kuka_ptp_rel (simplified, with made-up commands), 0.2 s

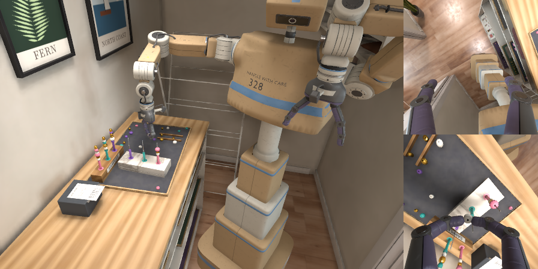R joints 97 54 -113 94 -73 2 59, 386 -409 171, 1 0 -100, 33 94 0, 10, tips 0 -19 130, 0 8 130. L joints 144 29 -112 107 -84 46 -108, 333 237 456, 0 0 -100, 0 -100 0, 126, tips 0 75 146, 0 -74 147. Torso joints 670. Base. Camera 978 363 806, -66 -52 -54, -64 77 4

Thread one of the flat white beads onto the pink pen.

R: PTP_REL {A1 2.31, A2 -4.57, A3 -0.89, A4 3.61, A5 -0.01, A6 0.69, A7 7.66}
R: GRIP(0.0)
L: PTP_REL {A1 0.27, A2 -0.22, A3 -0.02, A4 -0.34, A5 -0.23, A6 0.32, A7 -0.30}
SET_torso({t1 -2.0})
